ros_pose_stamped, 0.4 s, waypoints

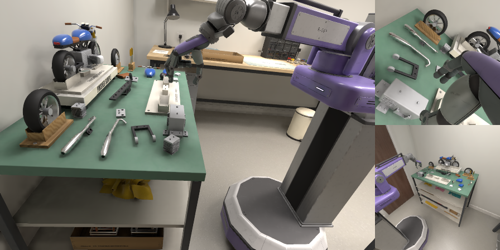R 664 172 1035, 0 0 -100, 100 -2 0, 60, tips 15 10 122, 24 85 123, 6 85 123, -8 31 78, -18 32 71. Base. Camera 710 767 1201, -11 -87 -48, -99 7 11
pose: {position: {x: 0.6640, y: 0.1718, z: 1.0352}, orientation: {x: -0.714, y: -0.700, z: 0.000, w: 0.000}}
gripper: {position: 0.0601}
thumb: {thumb_x: 0.0152, thumb_y: 0.0102, thumb_z: 0.1221}
index: {index_x: 0.0235, index_y: 0.0855, index_z: 0.1227}
middle: {middle_x: 0.0061, middle_y: 0.0852, middle_z: 0.1231}
ring: {ring_x: -0.0084, ring_y: 0.0313, ring_z: 0.0781}
little: {little_x: -0.0183, little_y: 0.0319, little_z: 0.0706}
base: {forward: 0.0000, left: 0.0000, turn_left: 0.000}

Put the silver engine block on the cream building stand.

pose: {position: {x: 0.6672, y: 0.1759, z: 0.9753}, orientation: {x: -0.714, y: -0.700, z: 0.000, w: 0.000}}
gripper: {position: 0.0595}
thumb: {thumb_x: 0.0152, thumb_y: 0.0103, thumb_z: 0.1222}
index: {index_x: 0.0233, index_y: 0.0852, index_z: 0.1228}
middle: {middle_x: 0.0064, middle_y: 0.0850, middle_z: 0.1229}
ring: {ring_x: -0.0090, ring_y: 0.0313, ring_z: 0.0782}
little: {little_x: -0.0177, little_y: 0.0322, little_z: 0.0708}
base: {forward: 0.0000, left: -0.0001, turn_left: 0.000}
